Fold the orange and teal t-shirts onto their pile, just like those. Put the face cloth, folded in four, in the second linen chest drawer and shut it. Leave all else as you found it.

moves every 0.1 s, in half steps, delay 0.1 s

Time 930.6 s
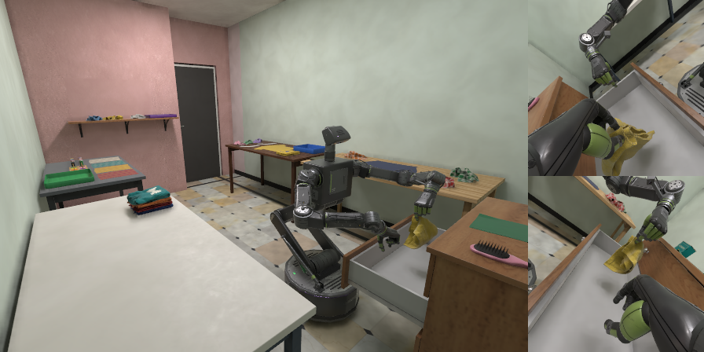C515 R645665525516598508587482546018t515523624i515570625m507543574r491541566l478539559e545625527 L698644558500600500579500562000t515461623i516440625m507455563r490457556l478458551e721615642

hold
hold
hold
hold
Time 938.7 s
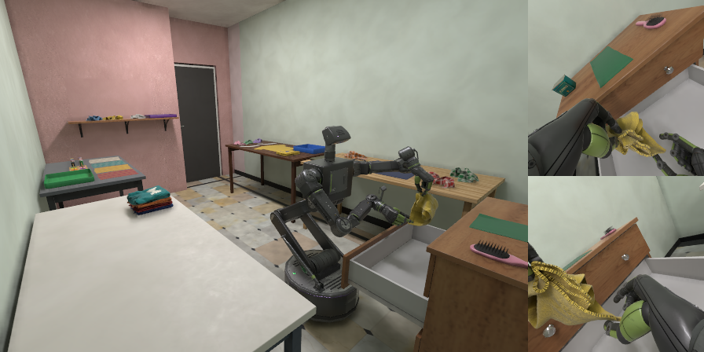C515 R693650569590531471469499405021t515522624i515572625m507543574r491541566l478539559e601657563 L704615568501600500439500579000t505459622i517446625m507455563r490457556l478458551e724596649

Rt500505500i499497500
hold
R499498498t500505500i500496500
Rt500504500i500496500
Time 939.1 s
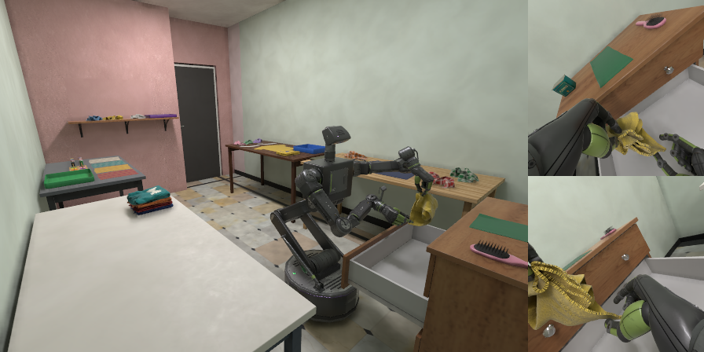C515 R693650569590531471469499405016t515526624i515570625m507543574r491541566l478539559e601658563 L704615568501600500439500579000t505459622i517446625m507455563r490457556l478458551e724596649

Rt500504500i500496500
Rt500504500i500496500
R499498498t500504500i500496500
Rt500504500i500496500
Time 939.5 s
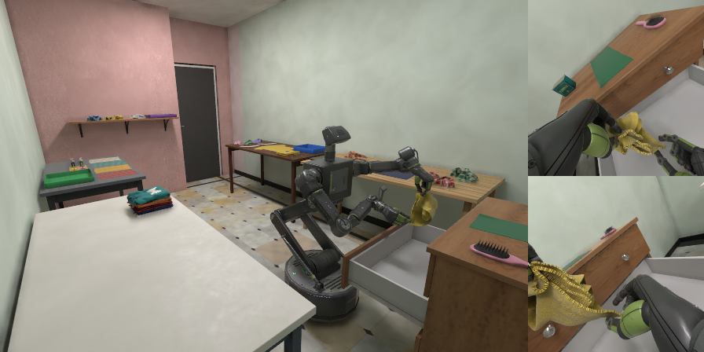C515 R693650568590531471469499405009t515530624i515566625m507543574r491541566l478539559e601658563 L704615568501600500439500579000t505459622i517446625m507455563r490457556l478458551e724596649

Rt500504500i500496500
R498498501t500504500i501496500
Rt500504500i501495500
Rt500504500i501496500
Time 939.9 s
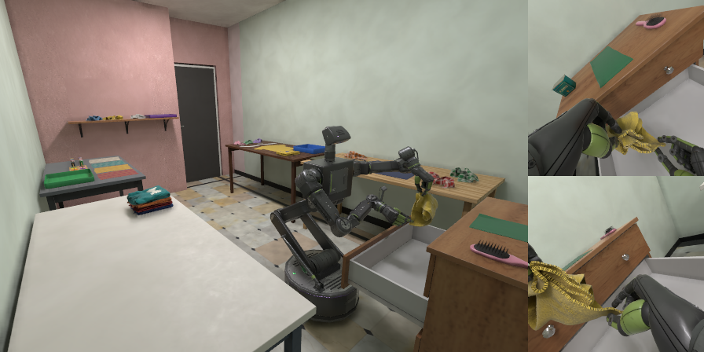C515 R694650568590531471469499405002t515535624i516561625m507543574r491541566l478539559e601657563 L704615568501600500439500579000t505459622i517446625m507455563r490457556l478458551e724596649

Rt500504500i500496500
Rt500504500i500496500
Rt500505500i500495500
Rt500506500i501495500
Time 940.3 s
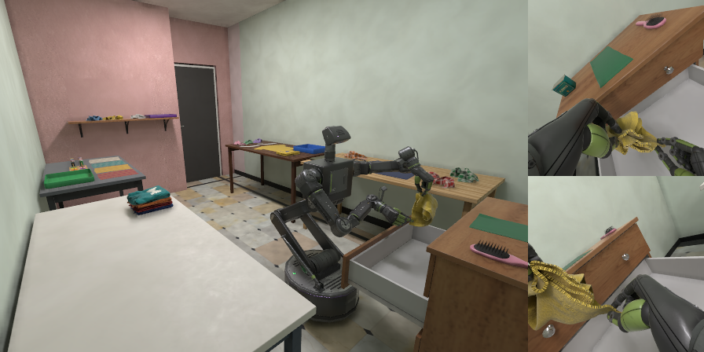C515 R694650568590531471469499405000t515539625i516557626m507543574r491541566l478539559e601658563 L704615568501600500439500579000t505459622i517446625m507455563r490457556l478458551e724596649

Rt500507499i501494499
Rt500508499i501492498
Rt500511496i501489496r500500499
Rt502526489i505474489m500500498r500500497l501500498
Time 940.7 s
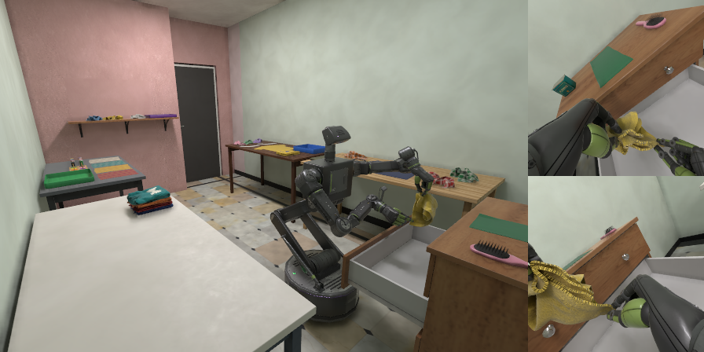C515 R694650568590531471469499405000t515540626i516556627m507543574r491541566l478539559e601658563 L704615568501600500439500579000t505459622i517446625m507455563r490457556l478458551e724596649

Rt504541480i508460478m500500497
Rt505545477i509458475m500500497r499500497l501500497
Rm500500497r499500497
Rt505544476i509457474m500500497r500500497l500500498
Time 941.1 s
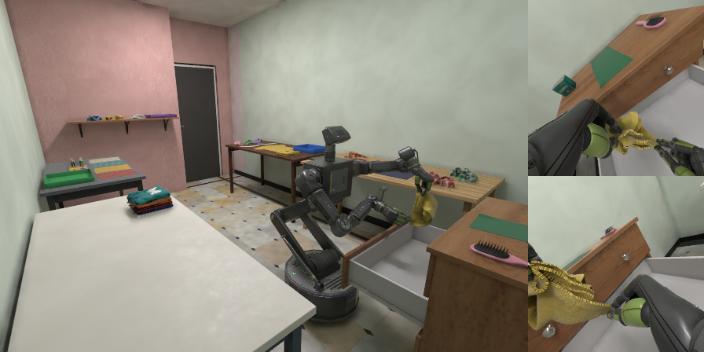C515 R694650568590531471469499405000t515542626i516555627m507543571r490541563l479540557e601658563 L704615568501600500439500579000t505459622i517446625m507455563r490457556l478458551e724596649

R497498500m500500497r500500497l500500498
R491494494501494502500m500500497l500500498e493492480 L500502503500500503500
R482490486502486506500m500500497r500501497l500501498e476494468 L505506506498500504500
R479488478501482512500m500500497l500501498e464496462 L508510507496500505500
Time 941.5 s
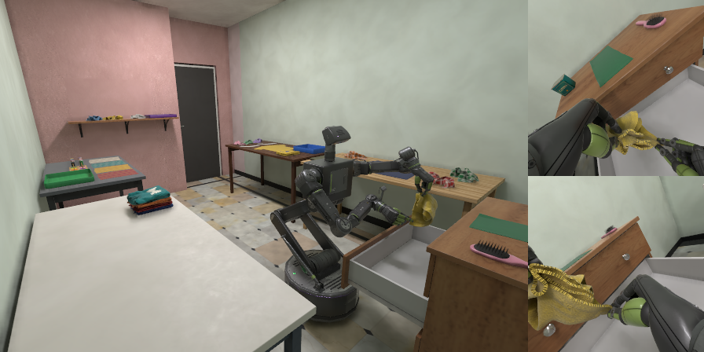C515 R693650567591532474472500404000t515542626i516556627m507543567r490540560l479540554e600657561 L704616569499600500438500579000t505459622i517446625m507455563r490457556l478458551e724596649

R475486476501478514500m500500497r500501497l500501498 L507512510495502506500
R475482476501476514500m500501498l500501498 L507514510495502506500
R475478476502474516500r500501498 L509514509493500508500
R477474475502472516500m500501499 L509516509494500509500
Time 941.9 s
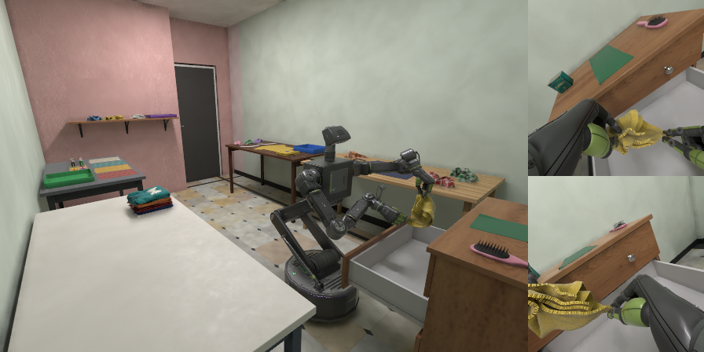C515 R689648563590541487486498401000t515542626i516556627m507544564r490541557l478541552e592655552 L706618570495600497439500579000t505459622i517446625m507455563r490457556l478458551e725599655

R478472477502472516500m500501499r499502499e461464450 L509514509494500509500
R481468477501470519500 L508514507493500508500
R485466479501470519500 L508514507491500509500
R490464483500472520500 L505516506491500511500
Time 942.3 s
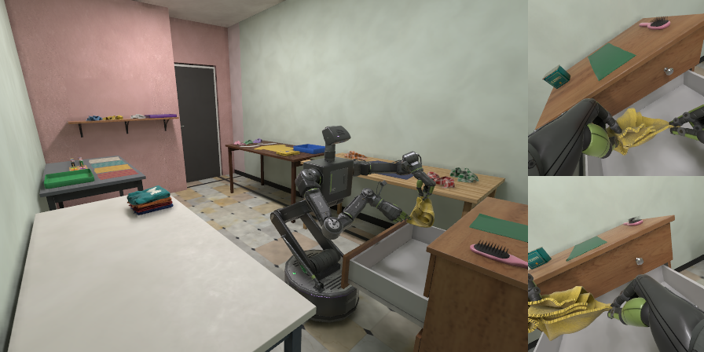C515 R684642558584554509511499401000t515542626i516556627m507545563r490543556l478542551e583648542 L708623571488599491438500579000t504459622i517446625m507455563r490457556l478458551e726603661

R492460486495472521500 L504516505491500511500
R493458488493474520500 L504514505489500513500i506533480
R493454488491476521500e499438468 L502512503489502513500
R495452489493476520500 L501512504491502511500
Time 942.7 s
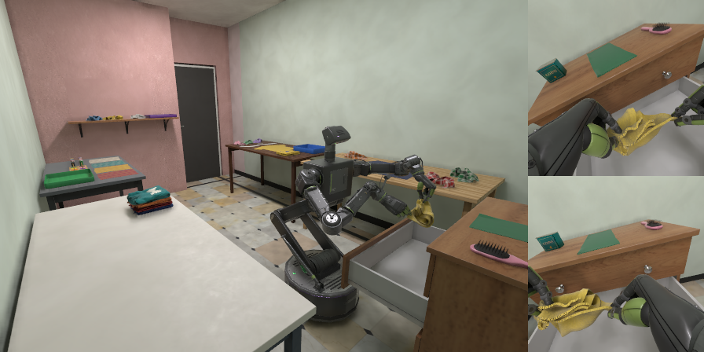C515 R682635556573565521528499404000t515542626i516556627m507545562r489543556l478542551e580638534 L709626572480597485438500579000t504459622i517446625m507455563r490457556l478458551e726606667

R497450490493476518500 L501510504491500511500i506533479
R499454491495478516500 L500508503491500511500
R500454493495480516500 L501508502491500509500
R499456496493484515500 L501506502493500508500
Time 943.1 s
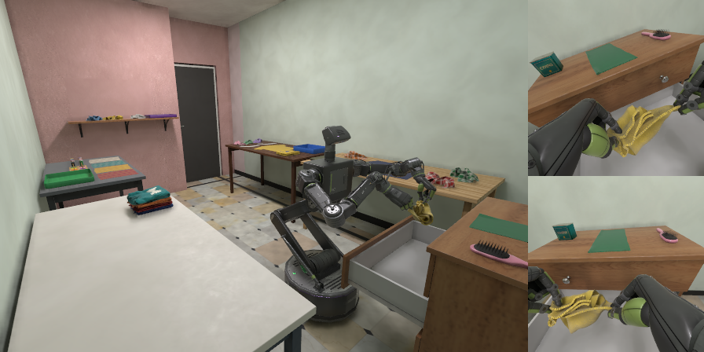C515 R681625554557577529546499411000t515543626i516556627m507545562r489543556l478542551e582626530 L710629572471593478439499579000t504458622i518447625m507455563r490457556l478458551e725609673

R500460497494486512500 L500506503493500508500
R499474498498490507500 L500502503496500505500
L498500501
hold
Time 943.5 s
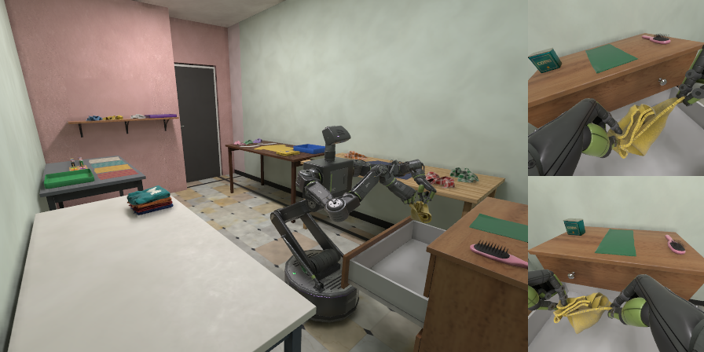C515 R682619554548582532554500416000t515543626i516556627m507545562r489543556l478542551e584618529 L710630573466591474438499579000t503457621i518448624m507455563r490457556l478458551e725610676

hold
hold
hold
hold
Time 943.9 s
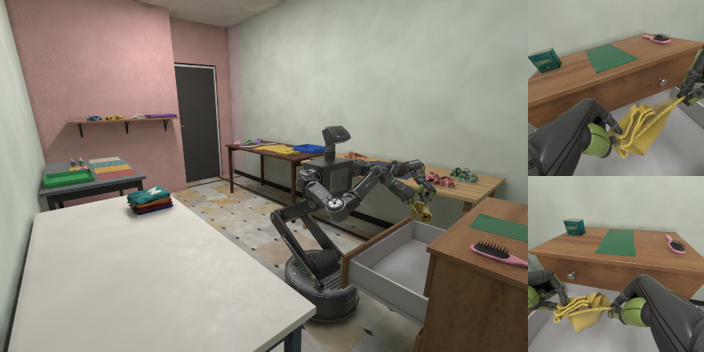C515 R682619553549581532554500416000t515543626i516556627m507545562r489543556l478542551e584618529 L710630573466591475438499579000t503457621i518448624m507455563r490457556l478458551e725610676

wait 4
L497498500t516471485i505528483
R498496501498500501500 L494498499t513494498i501506496m499501504r500502502l500501501
L494496499t512525504i498476502m499501509r500502507l501502506
L494496499499500498500t512538503i497463501m499499508r500502508l501502507
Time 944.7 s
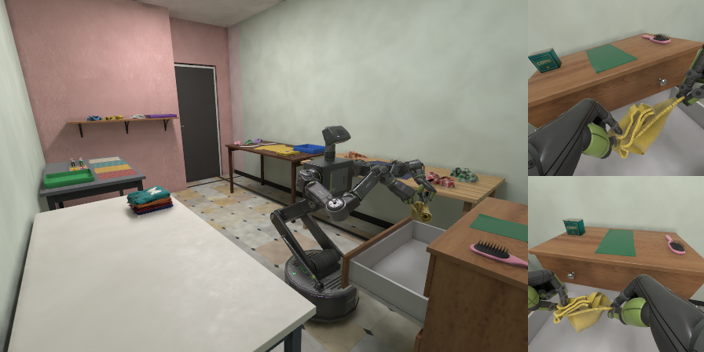C515 R682619553548582531554500416000t515543626i516556627m507545562r489543556l478542551e585617529 L710630572466591475438499579000t503459621i518447624m506456566r490459557l478459552e725610676

R498498501 L493496498t511539501i496461500m500500506
L493496498t503521499i499482499m500500504r500500504l500500503
Lt500506499i500496500m500501502
Lt499499500l500500501
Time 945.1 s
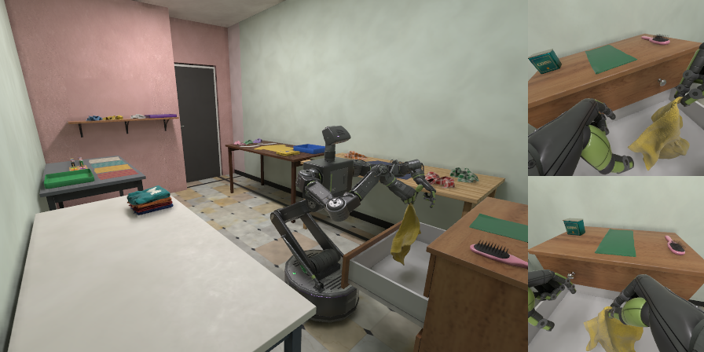C515 R682619553548582531554500416000t515543625i516556627m507545562r489543556l478542551e585617529 L709630572467591474438500579050t516497624i515409625m506456573r490460565l479461559e725610676

Lt499498500
Li500501500
hold
hold
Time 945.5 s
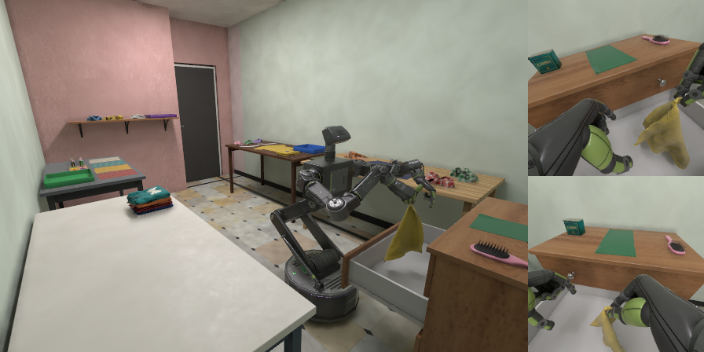C515 R682619554548582531554500416000t515543625i516556627m507545562r489543556l478542551e585617529 L709630572467591474438500579047t515496624i515410625m506457574r490460566l478461559e725610675

hold
hold
hold
L496498501
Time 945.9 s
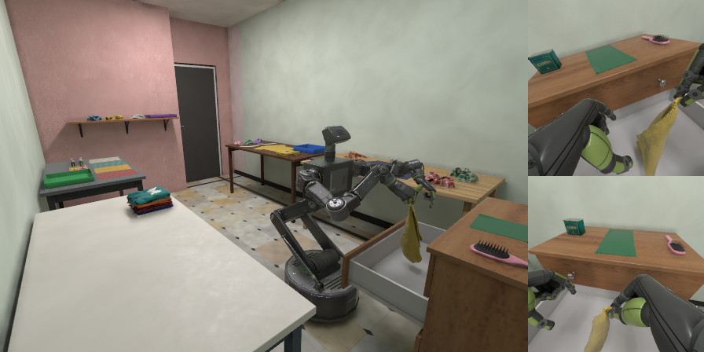C515 R682619554548582531554500416000t515543625i516556627m507545562r489543556l478542551e585617529 L709630572467591474438500579047t515496624i515411625m506457574r490460566l478461559e725610675

hold
hold
L497496500
hold
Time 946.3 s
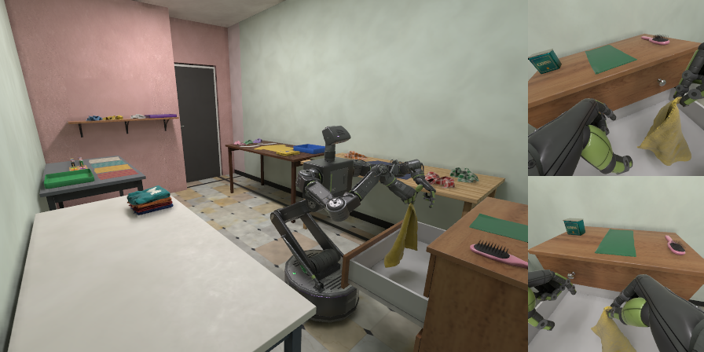C515 R682619554548582531554500416000t515543625i516556627m507545562r489543556l478542551e585617529 L709630572467591474438500579047t515496624i515411625m506457574r490460566l478461559e725610675

hold
hold
hold
hold
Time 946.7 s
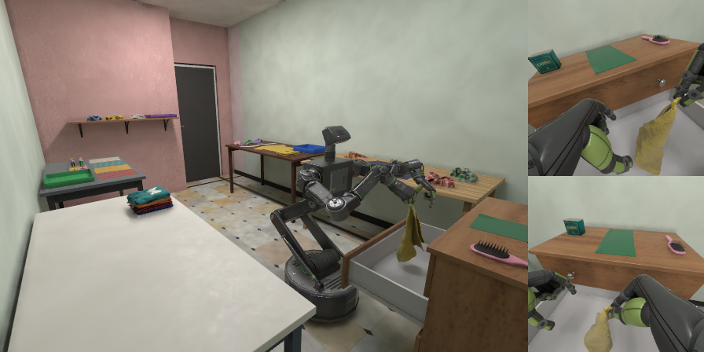C515 R682619554548582531554500416000t515543626i516556627m507545562r489543556l478542551e585617529 L709630572467591474438500579047t515496624i515411625m506457574r490460566l478461559e725610675

hold
hold
R497496500 L498496501
R498488501498498501500 L504488505498500501500
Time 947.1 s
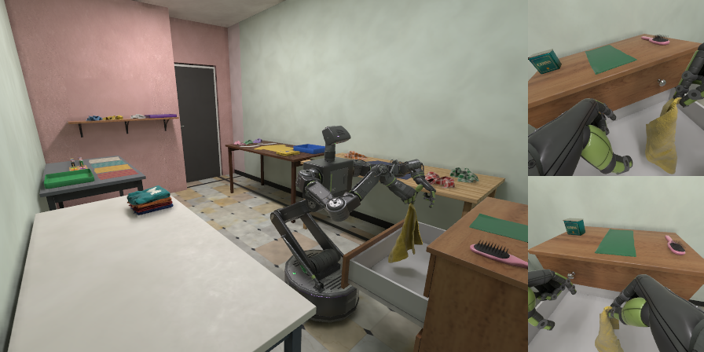C515 R682619554548582531554500416000t515543626i516556627m507545562r489543556l478542551e585617529 L709630572467591474438500579047t515496624i515411625m506457574r490460566l478461559e725610675

R498476501497498502500 L510478510497500502500
R498468501497498502500 L515472517495500504500
R498466501498498504500 L516472518496500505500e498486524
R500464500498498504500e510468500 L516474518496500505500
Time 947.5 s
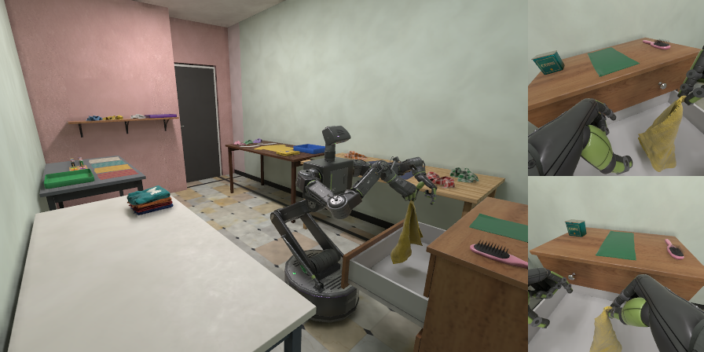C515 R682614553546583530555500417000t515543625i516556627m507545562r489543556l478542551e586614529 L711625574465589472438500579047t515496624i515411625m506457574r490460566l478461559e725609678

R500460500498496504500e510462500 L519476519496500505500
R498458501496496505500 L520484520495500506500
R498458501496496505500 L519492523493500508500
R501454502495496504500 L520498525487498509500
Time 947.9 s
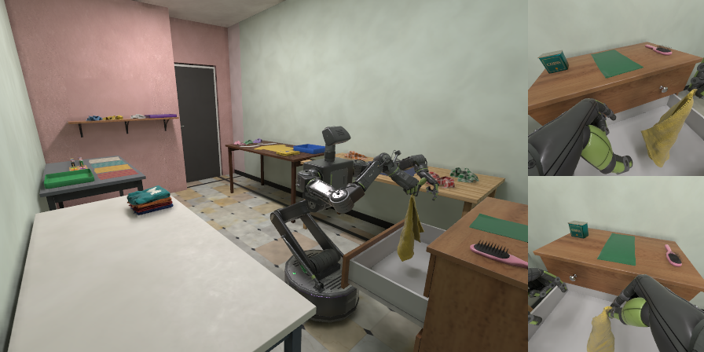C515 R682606553542586529557500418000t515543625i516556627m507545562r489543556l478542551e589607529 L716622578461586469438500579047t515496624i515411625m506457574r490460566l478461559e724608683

R500456500495498504500 L520508525485498513500
R500454500498498504500 L518514524485498513500
R498454501498496504500 L517518523485498513500
R498458501496496505500 L515524524485498513500
